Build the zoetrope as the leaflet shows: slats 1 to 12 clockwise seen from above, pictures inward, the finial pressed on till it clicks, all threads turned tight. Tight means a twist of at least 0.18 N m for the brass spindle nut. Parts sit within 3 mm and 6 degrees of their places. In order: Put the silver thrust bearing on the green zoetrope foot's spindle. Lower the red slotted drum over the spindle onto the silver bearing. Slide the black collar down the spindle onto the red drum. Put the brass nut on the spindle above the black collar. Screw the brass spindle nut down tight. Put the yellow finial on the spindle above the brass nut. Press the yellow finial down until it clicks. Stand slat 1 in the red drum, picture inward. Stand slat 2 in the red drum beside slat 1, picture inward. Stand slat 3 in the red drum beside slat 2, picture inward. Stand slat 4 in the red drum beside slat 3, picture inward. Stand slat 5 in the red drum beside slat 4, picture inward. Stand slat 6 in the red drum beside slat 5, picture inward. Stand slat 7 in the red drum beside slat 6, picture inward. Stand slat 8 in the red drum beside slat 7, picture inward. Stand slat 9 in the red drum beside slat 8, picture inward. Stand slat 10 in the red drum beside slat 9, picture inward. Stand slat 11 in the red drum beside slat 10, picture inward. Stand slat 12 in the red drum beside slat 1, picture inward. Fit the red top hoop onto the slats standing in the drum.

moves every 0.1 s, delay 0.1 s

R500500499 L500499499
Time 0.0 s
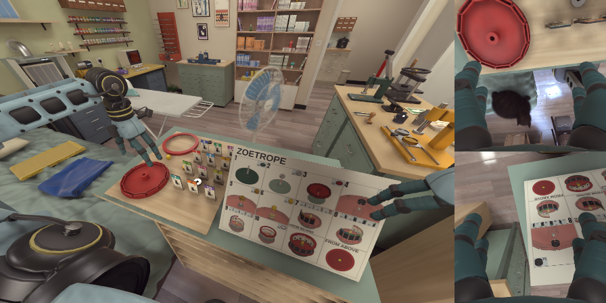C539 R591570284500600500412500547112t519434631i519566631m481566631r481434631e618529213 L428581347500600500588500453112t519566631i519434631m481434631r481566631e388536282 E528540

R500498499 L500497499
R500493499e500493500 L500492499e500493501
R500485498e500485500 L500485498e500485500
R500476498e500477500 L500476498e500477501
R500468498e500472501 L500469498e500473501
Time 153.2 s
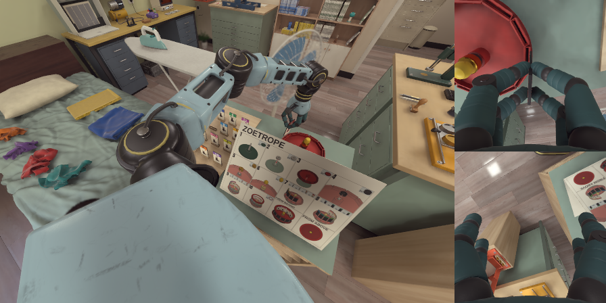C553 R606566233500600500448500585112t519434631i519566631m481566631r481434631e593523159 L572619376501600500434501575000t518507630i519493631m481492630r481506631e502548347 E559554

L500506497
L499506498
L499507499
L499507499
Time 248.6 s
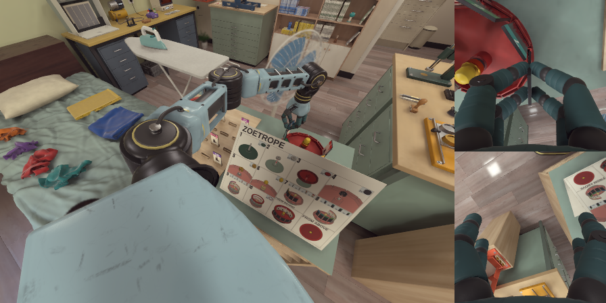C553 R606566233500600500448500585112t519434631i519566631m481566631r481434631e593523159 L572620374502600500437501578000t518506630i519492630m481493631r481507631e498559348 E559554

L500507498
L499507499
L499507499
L499507499
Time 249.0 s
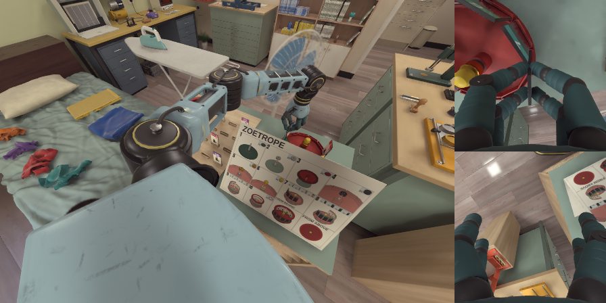C553 R606566233500600500448500585112t519434631i519566631m481566631r481434631e593523159 L572622374502600500437501578000t518506630i519492630m481493631r481507631e498560347 E559554

L499507499
L499507499
L499506499
L499505499
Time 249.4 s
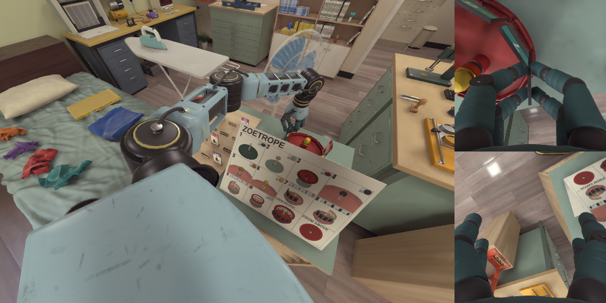C553 R606566233500600500448500585112t519434631i519566631m481566631r481434631e593523159 L572624374502600500437501578000t518506630i519492630m481493631r481507631e499561347 E559554

hold
hold
hold
hold
L495499495500493500500
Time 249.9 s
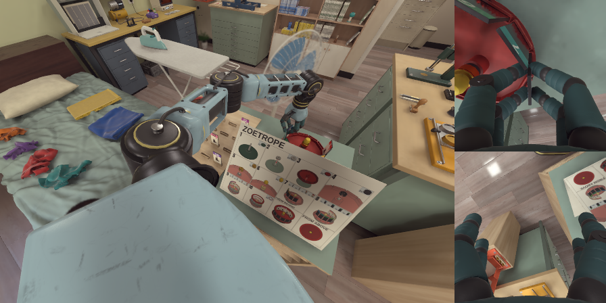C553 R606566233500600500448500585112t519434631i519566631m481566631r481434631e593523159 L572625374502600500437501578000t518506630i519492630m481493631r481507631e499562347 E559554

L490499490500485500500
L487499486500479500500
L486499484500476500500
L487499483500475500500e484498505
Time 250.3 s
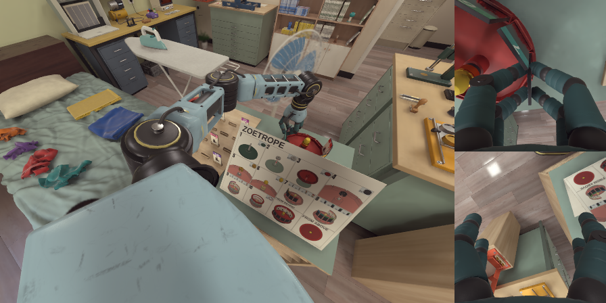C553 R606566233500600500448500585112t519434631i519566631m481566631r481434631e593523159 L569625371502600501426501568000t518506630i519492630m481493631r481507631e496562348 E559554

L488499482500475500500e487496505
L489499482500475500500e488497504
L491499482499476500500t500490496i500518491m500519490r500481490
L493499486499482500500t500497498i500506497m500507497r500493497
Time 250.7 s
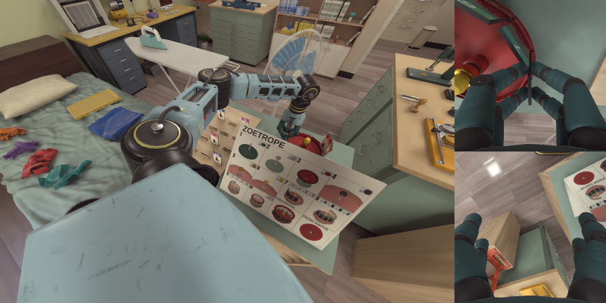C553 R606566233500600500448500585112t519434631i519566631m481566631r481434631e593523159 L566625366502600502411501546000t518506630i519492630m481493631r481507631e490561350 E559554

Lt500501500i500499500m500499500r500501500
Lt500503500i500497500m500497500r500503500
Lt500505500i500495500m500495500r500505500
Lt500509500i500491500m500491500r500509500
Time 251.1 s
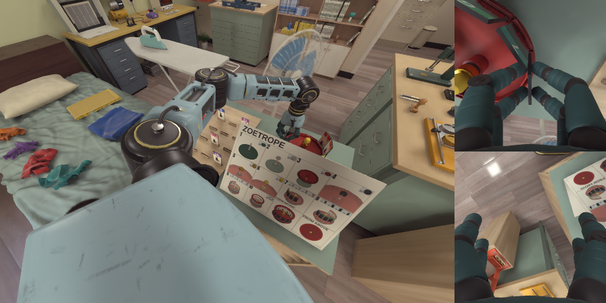C553 R606566233500600500448500585112t519434631i519566631m481566631r481434631e593523159 L565625364502600502406501535003t518509631i519489630m481490631r481509631e488561350 E559554

Li500494500m500493500r500507500
Lm500496500
hold
Li500500501
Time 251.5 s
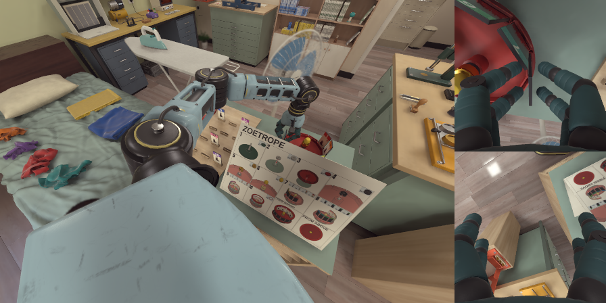C553 R606566233500600500448500585112t519434631i519566631m481566631r481434631e593523159 L565625364502600501406501535018t518517631i519483630m481483631r481517631e488561350 E559554

hold
hold
hold
L499488499
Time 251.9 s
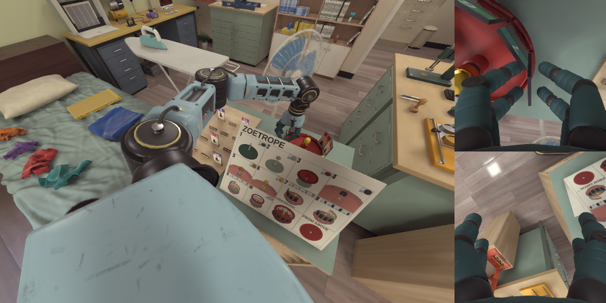C553 R606566233500600500448500585112t519434631i519566631m481566631r481434631e593523159 L565625364502600501406501535018t518517631i519483631m481483631r481517631e488561350 E559554

L499475499
L498461500500501500500
L495455502500503500500
L489461507500507500500
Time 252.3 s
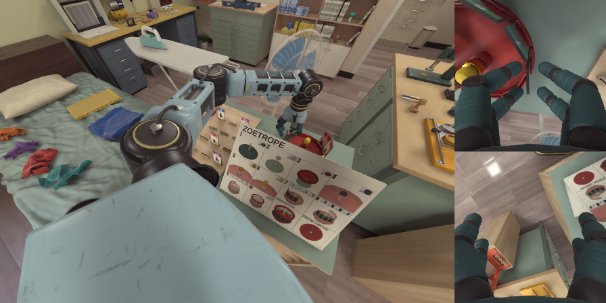C553 R606566233500600500448500585112t519434631i519566631m481566631r481434631e593523159 L565618364502600501406502535018t518517631i519483631m481483631r481517631e488559351 E559554

L482474512500512500500
L473489519500518501500
L467499524500522501500
L462504527500525501500
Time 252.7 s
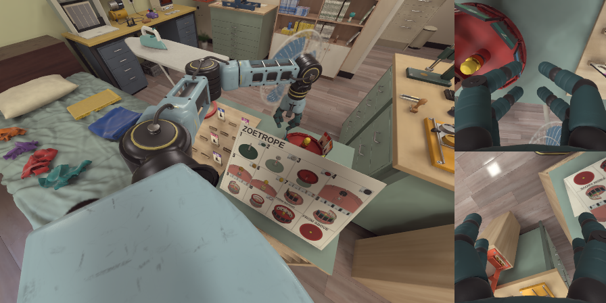C553 R606566233500600500448500585112t519434631i519566631m481566631r481434631e593523159 L559610368502600501412501547018t518517631i519483631m481483631r481517631e484556352 E559554

L461507528500527501500
L460507528500528501500
L460508528500528501500
L460507528500528500500
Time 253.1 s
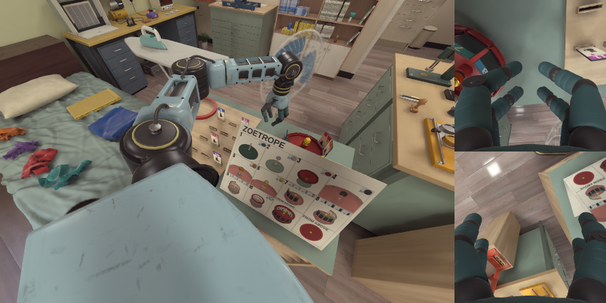C553 R606566233500600500448500585112t519434631i519566631m481566631r481434631e593523159 L548612377502600500428501570018t518517631i519483631m481483631r481517631e475555353 E559554

L460507528500527500500
L460507528500527500500
L460507528501527501500
L460507529501528501500
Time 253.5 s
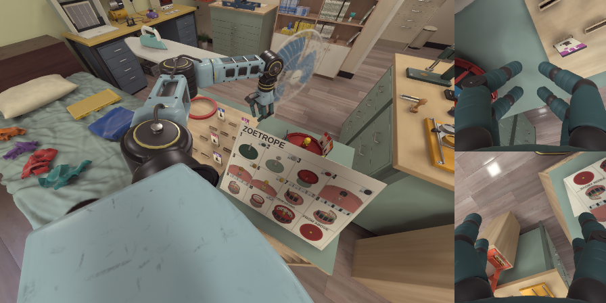C553 R606566233500600500448500585112t519434631i519566631m481566631r481434631e593523159 L536615385502600500452501588018t518517631i519483631m481483631r481517631e467555353 E559554

L460507528501528501500
L460507528500528501500
L460507528500528501500
L460507528501528501500
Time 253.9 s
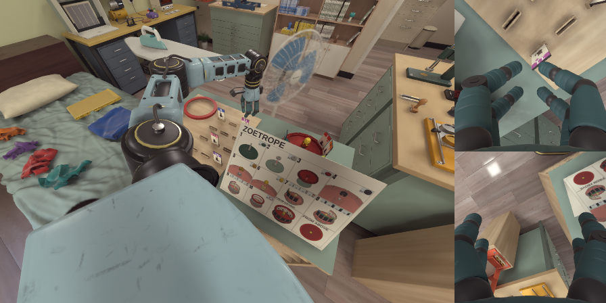C553 R606566233500600500448500585112t519434631i519566631m481566631r481434631e593523159 L524617394501600499479501598018t518517631i519483631m481483631r481517631e461555352 E559554

L460507528501528500500
L460507528501528500500
L460507528501527500500
L460507528501528501500
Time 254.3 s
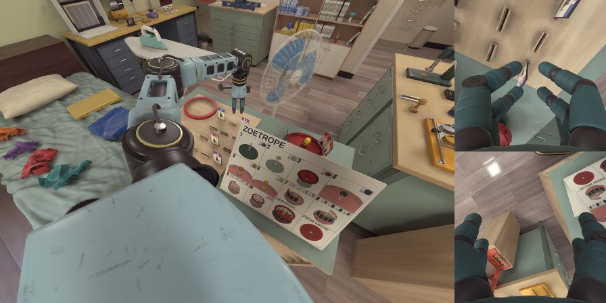C553 R606566233500600500448500585112t519434631i519566631m481566631r481434631e593523159 L512620404501600499509501600018t518517631i519483631m481483631r481517631e457555351 E559554

L460507528501528501500
L461506527501527500500
L463506526501526500500
L468505521501522500500
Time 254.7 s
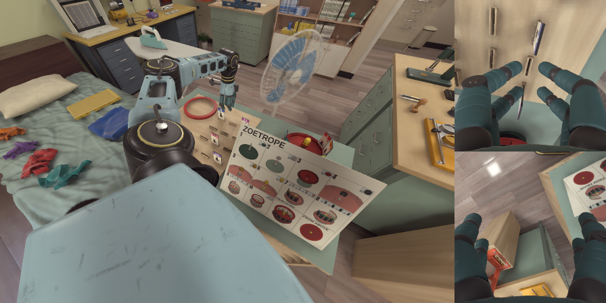C553 R606566233500600500448500585112t519434631i519566631m481566631r481434631e593523159 L499622414501600499540501591018t518517631i519483631m481483631r481517631e456555351 E559554

L475504516501517501500
L484502509501511501500
L492500504
hold
